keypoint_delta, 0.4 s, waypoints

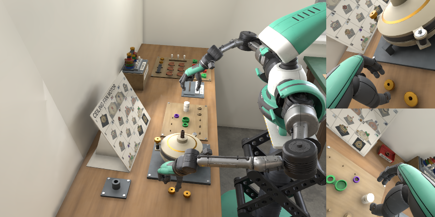R 168 775 1482, 0 100 -1, -100 0 10, 51, tips 15 14 124, 23 80 125, 6 80 125, -10 40 66, -22 39 60. L 61 887 901, 1 100 0, 62 -1 -78, 42, tips 15 -19 125, 23 -75 125, 6 -75 125, -10 -40 66, -21 -38 59. Base. Camera 926, 2 52 85, 100 -3 0

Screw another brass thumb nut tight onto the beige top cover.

R500500500495500501504500500t500501500i500500500m500499500r500500499l500500500 L502523502496500503502500496t500500500i500501500m501501500r500500500l501500499 B500501500
